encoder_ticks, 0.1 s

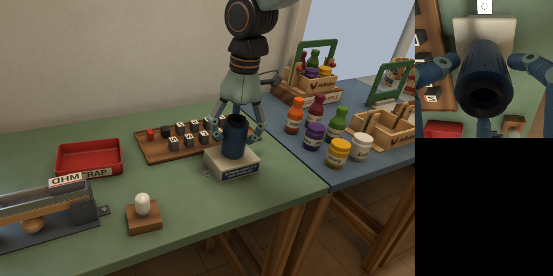R joints -33 38 94 -6 41 -133, 440 295 102, 1 0 -100, -98 18 -1, 61, tips 0 -39 146, 33 20 146, -33 19 146. Torso joints 282. Base. Camera -115 437 453, 83 -12 -55, -10 -99 6
1676,2485,3116,1978,2516,537,61,0,-39,146,33,20,146,-33,19,146,282,0,0,2048

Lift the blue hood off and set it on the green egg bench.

1676,2485,3116,1979,2516,824,62,0,-39,146,34,19,146,-33,19,146,282,0,0,2048
